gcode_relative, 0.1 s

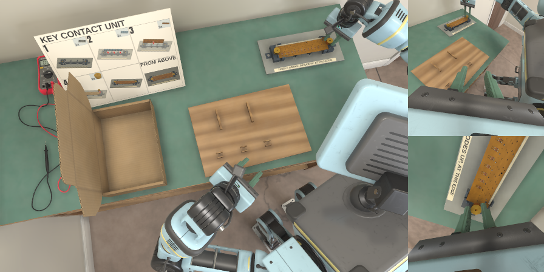R 608 -412 49, 0 0 -100, 97 25 0, 24. L 367 185 267, 14 -78 -61, -98 -18 0, 40. Base. Camera 352 355 1049, 20 -14 -97, -55 -83 1

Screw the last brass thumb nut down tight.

T1 G91 G1 X-0.2 Y-0.4 Z-0.1 A0.0 B0.0 C-12.6 S0.1
